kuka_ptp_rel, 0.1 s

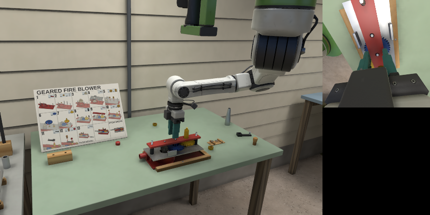R joints 49 68 -111 122 60 -85 -10, 741 67 122, 0 0 -100, 100 -3 0, 31. Torso joints 565. Base. Camera -155 572 609, 85 -41 -33, -43 -90 4

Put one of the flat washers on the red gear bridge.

PTP_REL {A1 1.44, A2 0.44, A3 1.60, A4 0.85, A5 1.18, A6 -1.31, A7 2.81}
GRIP(22.7)
SET_torso({t1 1.5})
